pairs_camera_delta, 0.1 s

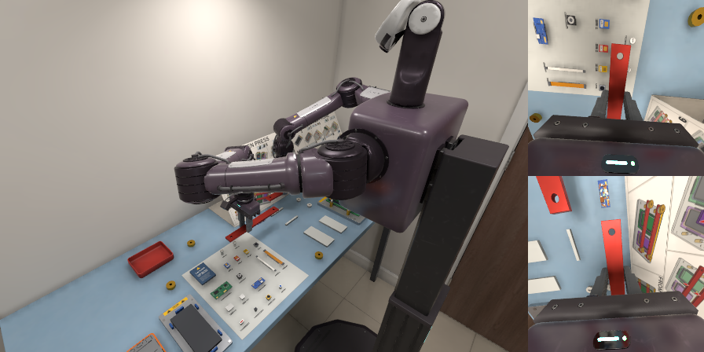R 79 62 1229, 1 86 51, -67 -37 64, 27. L -67 184 1026, 1 86 51, -71 -35 60, 27. Base. Camera 774, -1 -86 -51

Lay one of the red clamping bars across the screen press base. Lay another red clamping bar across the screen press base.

R: position x=+0 y=+0 z=+0 rotation rx=+0.1 ry=+0.1 rz=-0.1 grip=-9 | L: position x=+49 y=-10 z=+16 rotation rx=+0.1 ry=+0.2 rz=-0.2 grip=-9 | base forward=+0 left=+0 turn_left=+0.0
